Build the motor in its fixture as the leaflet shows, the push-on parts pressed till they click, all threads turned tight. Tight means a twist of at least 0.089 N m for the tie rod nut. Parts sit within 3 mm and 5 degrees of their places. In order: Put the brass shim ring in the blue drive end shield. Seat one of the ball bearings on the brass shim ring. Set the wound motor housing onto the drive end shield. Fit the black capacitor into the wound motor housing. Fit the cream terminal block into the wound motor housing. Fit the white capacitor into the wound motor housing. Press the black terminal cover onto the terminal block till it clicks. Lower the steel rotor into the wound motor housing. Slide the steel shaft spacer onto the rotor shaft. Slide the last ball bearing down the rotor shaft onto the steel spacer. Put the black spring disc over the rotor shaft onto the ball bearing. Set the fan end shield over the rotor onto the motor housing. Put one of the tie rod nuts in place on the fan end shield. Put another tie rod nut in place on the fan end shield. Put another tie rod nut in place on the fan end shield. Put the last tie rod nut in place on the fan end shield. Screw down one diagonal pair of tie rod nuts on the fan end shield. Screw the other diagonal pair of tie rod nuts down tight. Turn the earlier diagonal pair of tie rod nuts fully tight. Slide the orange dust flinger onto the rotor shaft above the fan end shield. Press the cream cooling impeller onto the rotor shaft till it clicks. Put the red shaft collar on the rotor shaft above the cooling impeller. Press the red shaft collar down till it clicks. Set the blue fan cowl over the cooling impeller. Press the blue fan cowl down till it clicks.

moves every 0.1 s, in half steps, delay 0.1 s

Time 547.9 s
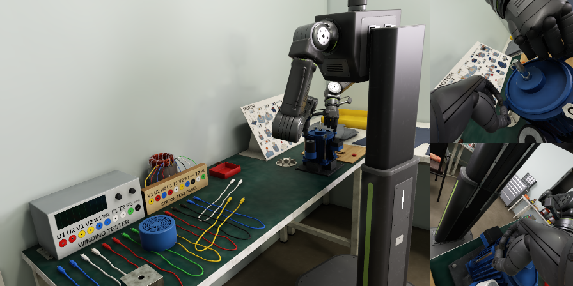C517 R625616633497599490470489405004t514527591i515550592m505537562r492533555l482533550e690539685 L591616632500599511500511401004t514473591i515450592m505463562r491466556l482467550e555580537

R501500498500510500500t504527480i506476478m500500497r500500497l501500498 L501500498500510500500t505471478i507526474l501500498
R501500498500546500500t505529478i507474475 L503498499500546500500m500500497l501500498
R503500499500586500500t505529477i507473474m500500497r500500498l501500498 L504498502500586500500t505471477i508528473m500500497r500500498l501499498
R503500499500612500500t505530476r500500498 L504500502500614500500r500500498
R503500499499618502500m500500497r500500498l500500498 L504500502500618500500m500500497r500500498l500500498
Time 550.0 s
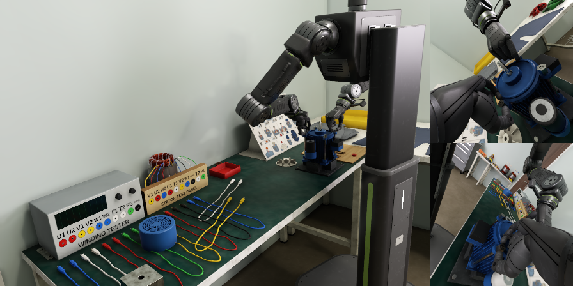C517 R625616633491599494415490449009t513524590i515555592m505537556r492533550l482533545e707541675 L591616632507599507432510428009t518475590i515445592m506463555r492467550l482467545e528567553

R498498499500370500500r500500502 L499500497500454500500m500500504r500499503l500500501
R499496497498362499500m500500502 L499500497500452500500r500500502l500500501
R499494493497366501500r500500502l501500501 L500498496502452501500r500500502l500500501
R499494493498404499500l501500501 L502498496502466501500
R500494496498448499500 Lt499500500l500500501
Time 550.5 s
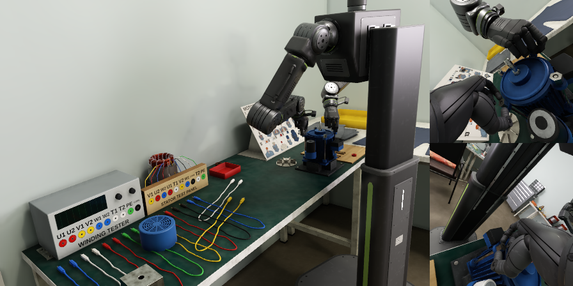C517 R625616633499600491492490401010t514524590i515555592m505536562r492533553l482533549e682537687 L591616632505599509459510409010t515477590i515445592m506463562r492466555l482468548e538573545

Rr499500501l500500501
L501500498
Rr500501501 Ll500499501
R501500498
Rt500505500i500494500 Lt500495500i500505500
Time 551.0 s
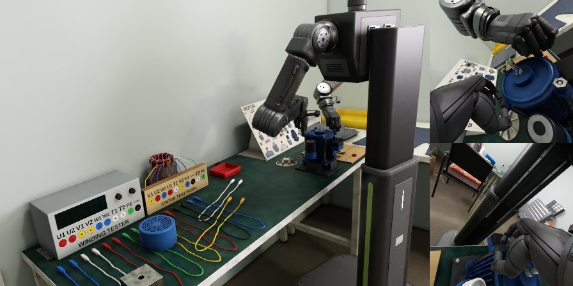C517 R625616632502599490515490402010t514524590i515555592m505536562r492533555l482533550e675538688 L591616632503599510467511406010t514476590i515445592m506463562r492466555l482468549e541575543

R501502498 L500500500
R501504498i500494499 L500500500500502500500i500505500
R501504498500502500500t501498500i501494500 Li500501500
Rt501503498i501494497 L501500498500502500500t500497498i501506497
R501500498500502500500t503517490i504483488m500500498r500500498l500501498 L501500498500502500500t502484490i504517488m500500498r500500498l501500498
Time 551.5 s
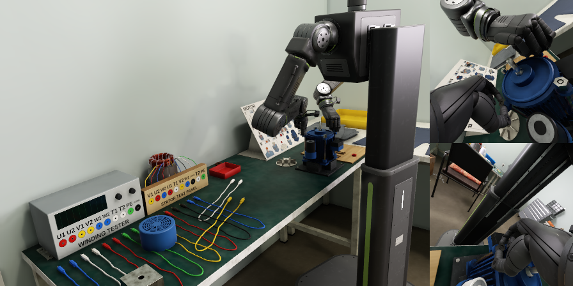C517 R625616632502599490514489402005t514526591i515549593m505536562r492534555l482533550e675538688 L591616632504599510466511407004t514473591i515449592m506463562r492466555l482467550e540574543

R501500498500502500500t504528480i506476477m500500497l501500498 Lt504474481i506525478m500500497
R501500498500502500500t505530476i507475474r500500497l501500498 L503498499500502500500t505472478i507526475r500500497
R501500498500526500500t505531475i507473473m500500497l501500498e522494500 L503498499500526500500t505471476i507528474m500500497l500500498
R503500499500566500500r500500498l500500498 L506498501500568500500t505471476r500500498
R502500501500604500500i507472472m500500497r500500498l500500498 L506498501500604500500i508529473m500500497r500500498l500500498
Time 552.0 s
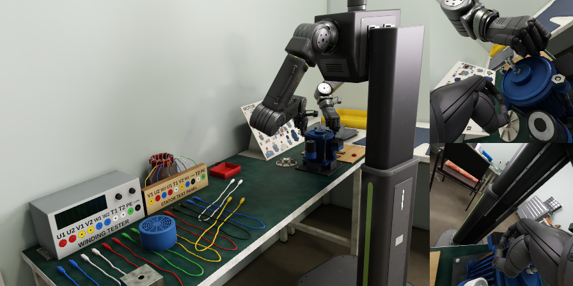C517 R625616632501599490506490401003t514528591i516549592m505537558r492534552l483533547e676538688 L591616632504599509458510410002t515471590i515450592m506463558r492466552l482467547e539574544

R502502501500624500500t506530474r499500498l500500498 L505500503500624500500r500500498l501499498
R502500501499608502500 L506498501501606498500
R500500500498570504500t507529475m500500498r500500498l500500498e556494481 L504498500501568498500i508530471m500500498r500500498l500500498
L506498496
hold
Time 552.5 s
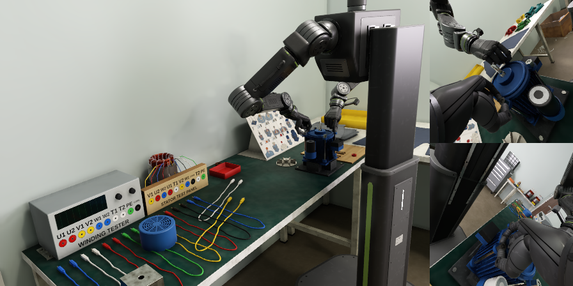C517 R625616633495600492444490418002t511529590i516551592m505537556r492534550l482533545e696536684 L591616633509600505411510455001t519470590i515449593m506463556r492466550l483466545e522560564

R496500498i507469471m500501498r500501498l500501499 Lm500500498r500499498l500499499
hold
R496498498500502500500t508523483i504474480r500501499 Lt500478483i506526479r500499499
Rt503509495i501489495m500499501r500500501l500499500 Lt499491495i502511495m500500501r500500501l500501500
R496496498500500500500t500499500i500501500 Lt500501500i500499500
Rt500499500r500499501 L505498494500498500500t500501500i500498500r500501501
Rt500498500i500503500 Lt501502500i500497500
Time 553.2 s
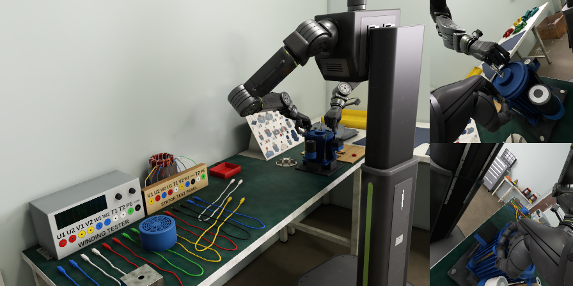C517 R625616633494599491440490421003t510528591i516550592m505537554r492534548l482533543e696536683 L591616633509599505410510459002t518471591i515450593m506463554r492466548l482467543e522560565

R501498498500498500500t500498500i500503500 L503500495t501502499i500497499
R501500498500490500500t501494500i500505500m500500502r500500501l501500501 L502500496500494500500t500505499i499495499m500500501r500500501l500500501
R501500498501454498500t502496500i499503500m500500505r500500503 L501500498500470500500t498505499i500497499m500501504r500500503l500500503
R499500497500420500500t503498500i499501499m500500505r500499503l500500503 L499500497500448500500t497503500i500499499m500500505l500500502
R497498496500426500500m500500505r500499503l500500503 L499498497501454498500t497500501i500501500m500500505r500501503l501500504
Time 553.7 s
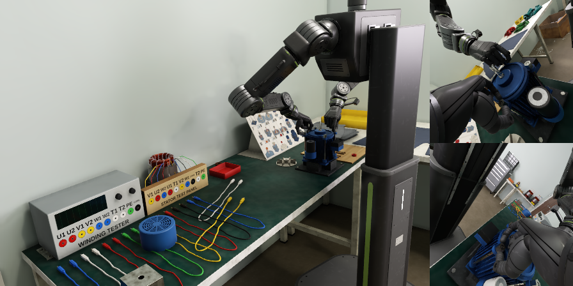C517 R625616633495599491447490416010t511523591i516555592m505536556r492534550l482533544e694536684 L592616632509599505412510454010t518476590i514444592m506463556r492467550l482467544e522560563

Rt502501500m500500504 L499498497501472498500m500500504r500500502
Ri499500500r500500502 Lt499499500i500501500l500500503
R502498496500496500500l500500501 Lr500500502
Rl500500501 Lm499500501l500500502
Rr500500501l500500501 Lr499499502
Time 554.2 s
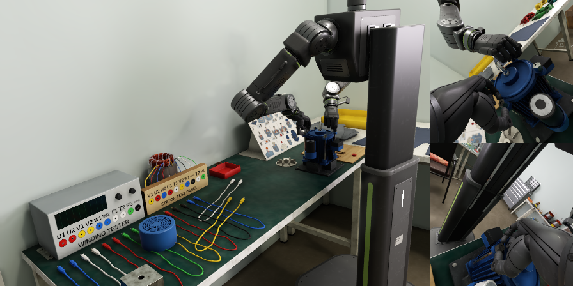C517 R625616633498599490476490403010t514524591i515555591m505536562r492533553l482533547e685536687 L591616632509599507424511436009t515476591i514445592m506464561r492467553l482467549e524563558

Rt501504500i501495500r499501502l500500502 Lm500500501
R500500500
Rt501504500i501495500
R503500499500502500500t500498500i500495500
Ri500499500
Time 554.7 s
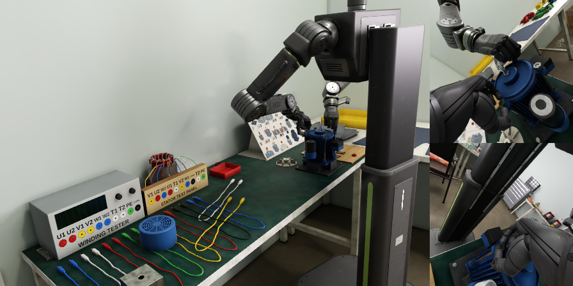C517 R625616633498599490477490403004t515527591i515551592m505536562r491534555l482533550e685536687 L591616632508599507424511436009t515476590i515445592m505464562r491466555l482467550e524563558

R501498498500502500500t501511494i502488493m500500499r500500499l500500499
R500498500500502500500t503524485i505479483m500500498r500500497l501500498
Rt505529477i507474474m500500497
R502500501500526500500m500500497l501501498
R502500501502566501500t505530476i507472473m500500497r500500498l501500498
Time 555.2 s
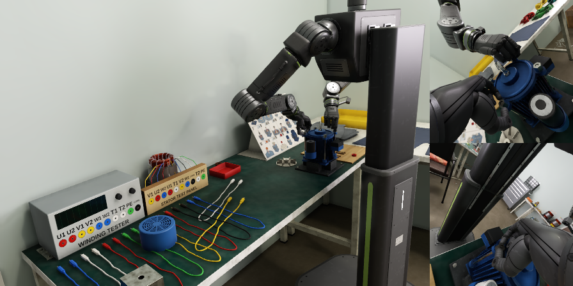C517 R625616633498599490475490404003t515528590i515549592m505536561r491534554l482533548e686536687 L591616632508599507424511436009t515476590i515445592m506464562r491466555l482467550e524563558

R503500499502602501500m500500497r500500498
R501500498499618502500i507471472r500500498l500500498e617524439
R500498500496608503500m500500497r500500498l500500498
R497498501497572501500
Rm500500498r500501498l500501498
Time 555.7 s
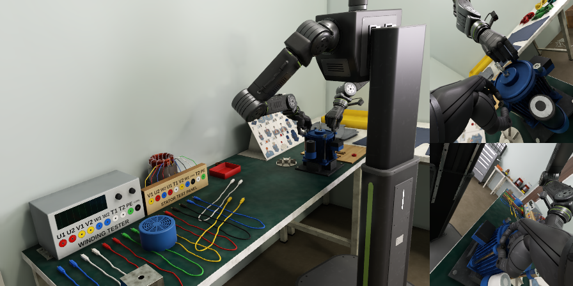C517 R626616633492600494423490437001t508530590i516551592m505536556r492533551l482533545e704539679 L592616632508599507424511436009t515476590i515445592m506464562r491466555l482467550e524563558

hold
hold
Rt514527475m500501499r500501498l500501499
Rt513525480i505472476 Lt499501500i500499500
Rt506512493i501486492r500500499
Rt500499500i500501500m500499501r500499501l500499501
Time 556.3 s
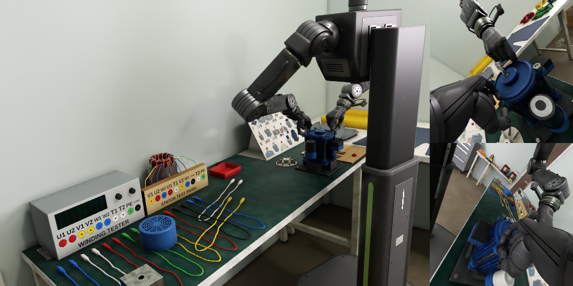C517 R626616633492600494414490449001t507530590i517551592m505537553r492535548l482535543e708541675 L592616632508599507424511436009t515476590i515445592m506464562r491466555l482467550e524563558

hold
R496500503t499498500i499503500r500500501 L498500499
Rt500498500i500503500
Rt500495500i499505500r500500501
Rt503492500i498506500m500500504r500500503l500500501
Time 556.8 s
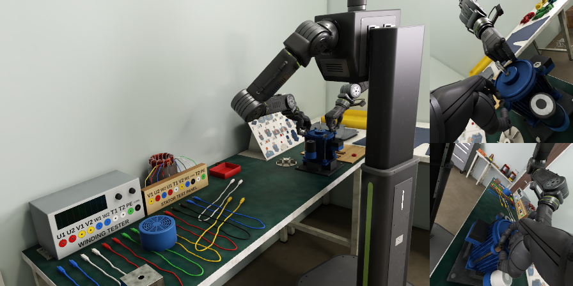C517 R625616634492600495414490449004t506528590i517553592m505536554r492534549l482534544e708541675 L591616632508599507424511436010t514477590i515444592m506464563r491466555l482467550e524563558

Rt505493500i498504499m500500505r500500503l501499504
Rt506496500m500500505r500500502
R501498498i499500500m500501504r500500502 L501498498
R501476498m500501503 L501474498
R501446498t502500500r500500502l500500502 L501444498
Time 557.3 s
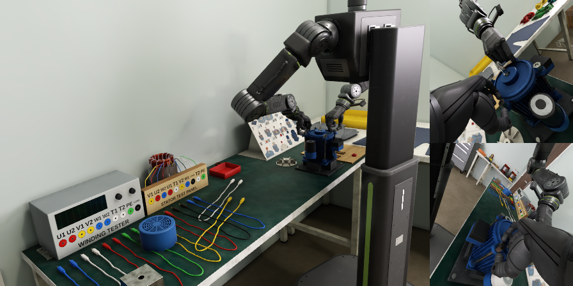C517 R625616633492600495414490449014t512521590i515558591m505536560r492534552l482533547e708541675 L591616632508599507424511436010t514477590i515444592m506464563r491466555l482467550e524563558

R501422498t501500501 L499416497
R500412500m500500501r500500502 L497402496500498500500
R498432517498504499500l500500501 L479406498499494502500
R496464540493508496500 L453420500497488501500
R495506569489514495500r500500501 L421438502497480501500
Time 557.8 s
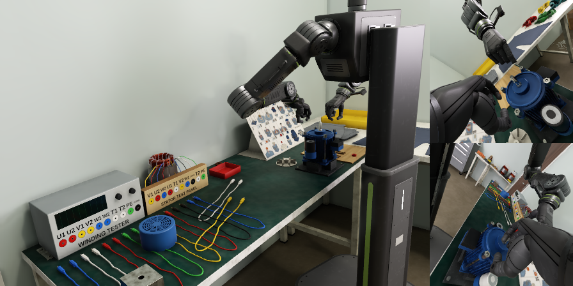C517 R625602634492600495414490450014t514521591i514558592m505537562r492534555l482533549e712534675 L590600632508599507425510435010t514477590i515444592m506464563r491466555l482467550e520559559

R495536593486518493500 L393452501496474500500
R496556609486524493500 L376464499495472502500
R499564615486528493500 L369470500495470502500
R504568615486532493500 L367474499496470503500
R506572614487532494500 L365474499496470503500
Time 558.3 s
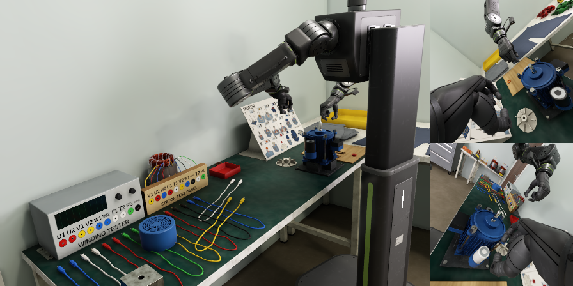C517 R624607651495599487409490461014t514521591i514558592m505537562r492534555l482533550e710531677 L571590632506600505435508424010t514477590i515444592m506464563r491466555l482467550e513546549

R507574613488532492500 L365474499496470503500
R506576612490530493500 L365474499496470503500
R504576611490528493500 L366476501496470503500
R503578608490526493500 L366476501498470504500
R501582607489526490500e437558505 L366476501498472504500
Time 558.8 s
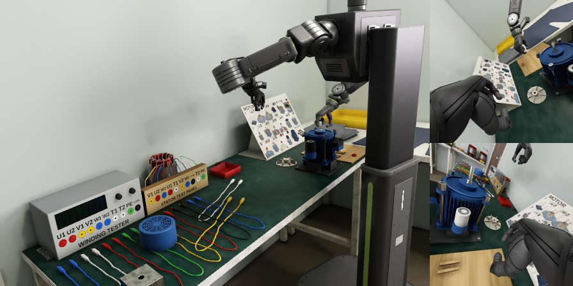C517 R625624677497597477401493485014t514521591i514558592m505537562r492534555l482533550e705538678 L540585632504600503455504411010t514477590i515444592m506464563r491466555l482467550e509534539

R499584602487526489500e425560503 L367476499498472504500
R497582583489524490500 L365476499496470505500
R497576556493520492500 L367476499496470505500
R499554529 L380478499496470505500
R502530510 L401482498498474504500
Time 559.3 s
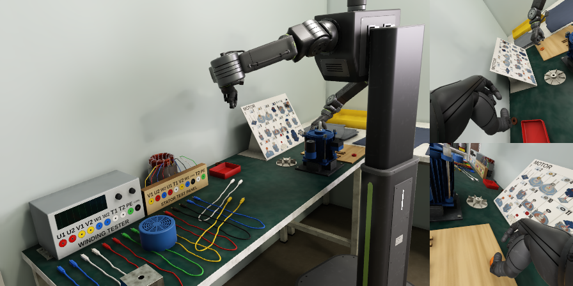C517 R624642697498595469400499503014t514521591i514558592m505537562r492534555l482533550e691551678 L511580633501600501475502403010t514477590i515444592m506464563r491466555l482467550e509528537

L436486498499482502500
L468494498499490502500
hold
R501500498
hold
